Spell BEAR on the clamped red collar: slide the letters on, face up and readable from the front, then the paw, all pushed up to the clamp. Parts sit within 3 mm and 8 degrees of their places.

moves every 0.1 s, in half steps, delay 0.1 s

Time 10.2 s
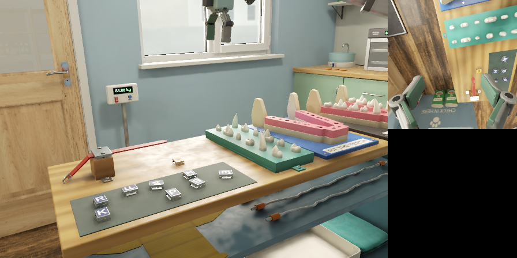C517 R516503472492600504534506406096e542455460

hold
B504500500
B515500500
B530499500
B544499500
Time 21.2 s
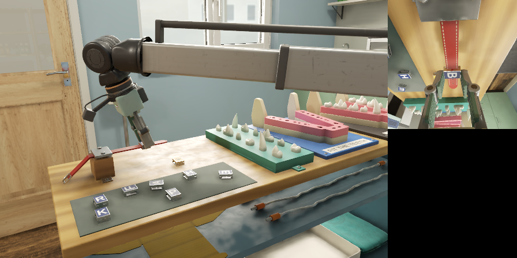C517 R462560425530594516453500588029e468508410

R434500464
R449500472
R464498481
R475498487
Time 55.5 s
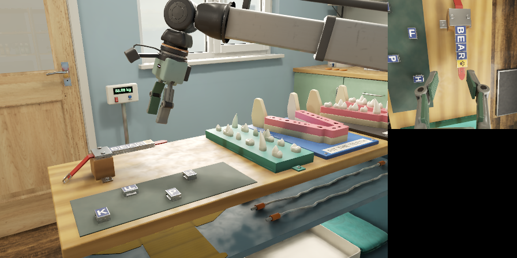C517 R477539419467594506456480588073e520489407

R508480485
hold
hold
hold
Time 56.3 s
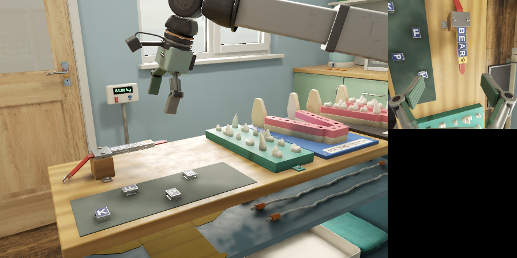C517 R479535416467594511457474587096e521487403

hold
hold
hold
hold
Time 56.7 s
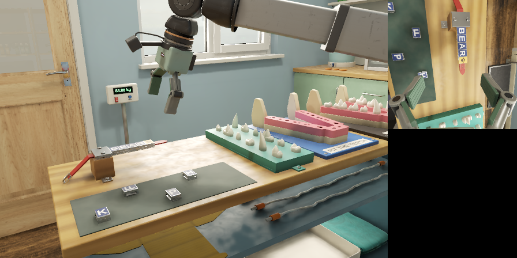C517 R479535416467594511457475587096e521487403

done
